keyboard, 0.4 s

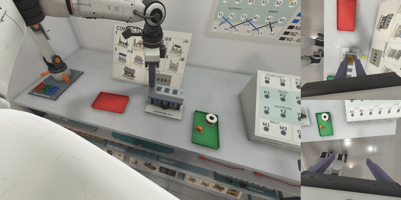R 370 279 35, 0 100 0, 87 0 -49, 128. L 7 372 427, 0 100 1, 2 -1 100, 25. Base. Head 29 49. Camera 533, 0 76 65, 100 0 0

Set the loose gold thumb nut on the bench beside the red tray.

L> a53 f35 w7 e9 x25
